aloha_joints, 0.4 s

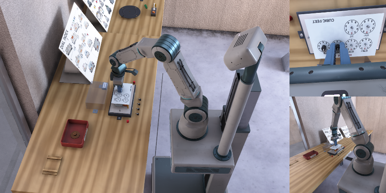R joints 7 21 -24 115 12 46 -35, 446 -202 78, -1 0 -100, 6 100 0, 9. Torso joints 487. Base. Camera 309 1080 1489, 0 -66 -75, -100 -2 2
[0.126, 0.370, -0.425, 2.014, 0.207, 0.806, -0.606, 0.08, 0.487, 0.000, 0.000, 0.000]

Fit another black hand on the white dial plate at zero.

[0.124, 0.364, -0.426, 2.011, 0.202, 0.816, -0.602, 0.21, 0.487, 0.000, 0.000, 0.000]
